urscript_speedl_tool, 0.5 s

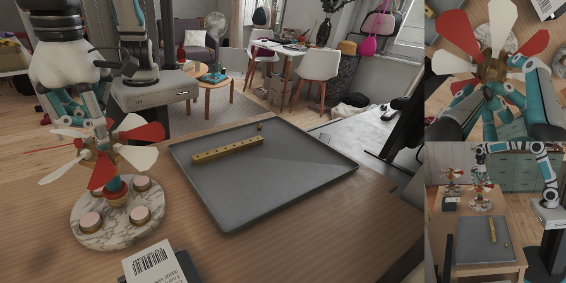R -208 210 341, 0 100 -1, -91 0 -41, 25, tips 0 29 98, 45 -16 150, 5 -15 115, -4 -17 113, -48 -17 150. Base. Camera 431, 2 56 83, 100 -3 0

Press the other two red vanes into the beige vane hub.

speedl(in_tool([0.016, -0.006, -0.007, 0.02, 0.00, -1.58]), a=5)
rq_move(205)
set_thumb([0.000, 0.000, 0.000])
set_index([-0.011, 0.004, -0.004])
set_middle([0.000, 0.000, 0.000])
set_ring([0.000, 0.000, 0.000])
set_little([0.021, 0.008, -0.005])
set_base([0.000, 0.000, 0.000])
